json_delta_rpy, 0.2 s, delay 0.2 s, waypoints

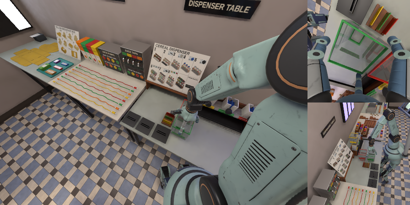R 310 -7 127, 0 0 -100, 85 -53 0, 142, tips 0 -81 146, 71 41 146, -70 40 147. Base. Camera 45 205 721, 58 -4 -81, -7 -100 0

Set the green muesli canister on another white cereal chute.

{"arm": {"position": {"x": -0.4, "y": -0.1, "z": -2.7}, "rotation": {"roll": -0.1, "pitch": 0.1, "yaw": 0.5}, "grip": 0.96, "thumb": {"thumb_x": 0.0, "thumb_y": 6.0, "thumb_z": 0.0}, "index": {"index_x": -5.0, "index_y": -3.0, "index_z": 0.0}, "middle": {"middle_x": 4.0, "middle_y": -2.0, "middle_z": -1.0}}, "base": {"forward": 0.0, "left": 0.1, "turn_left": 0.0}}
